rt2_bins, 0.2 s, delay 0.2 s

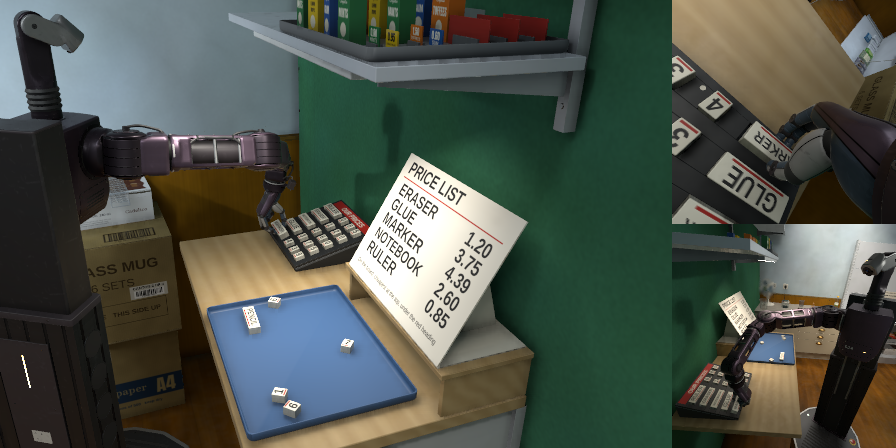R 498 -365 46, 28 -36 -89, -48 75 -45, 22, tips 13 22 104, 20 57 105, 5 57 105, -9 36 47, -18 35 43. Base. Camera -1037 -836 758, 90 17 -40, 19 -98 1

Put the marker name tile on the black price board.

0 128 128 127 125 133 126 234 128 128 128 128 128 128 128 128 128 128 128 128 128 128 128 128 128 128
